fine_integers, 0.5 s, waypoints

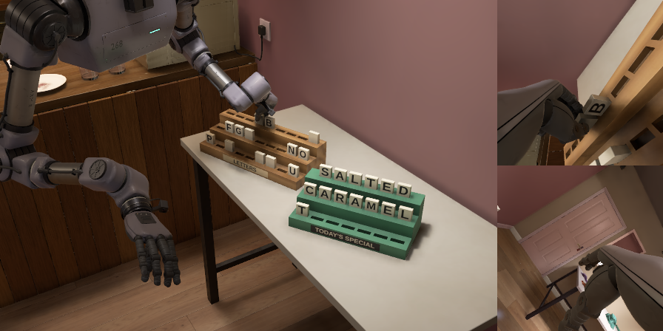R 422 -327 214, 38 -48 -79, 86 -13 49, 96, tips 15 -12 123, 26 105 124, 5 106 125, -16 106 122, -40 102 103. L 65 506 132, -49 7 -87, -5 -100 -5, 7, tips 15 -35 124, 21 -58 125, 5 -58 125, -11 -40 62, -27 -38 56. Base. Camera 1084 -852 965, -53 67 -52, 80 60 -4
42175,-32666,21355,19706,15085,156,9600,1501,-1206,12306,2592,10544,12443,500,10635,12532,-1610,10620,12174,-3973,10203,10318,6469,50560,13163,-29735,566,7886,746,1508,-3532,12415,2137,-5771,12542,500,-5783,12541,-1143,-4049,6206,-2713,-3773,5633,0,0,0

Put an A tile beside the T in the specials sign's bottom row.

42193,-32654,21377,19729,15179,210,9600,1499,-1201,12307,2591,10539,12445,500,10631,12533,-1610,10615,12175,-3972,10200,10320,7020,50242,18471,-29731,567,7883,0,1607,-4621,12058,2131,-5288,12395,500,-5300,12336,-1145,-4100,5772,-2715,-3824,5329,7,24,-3
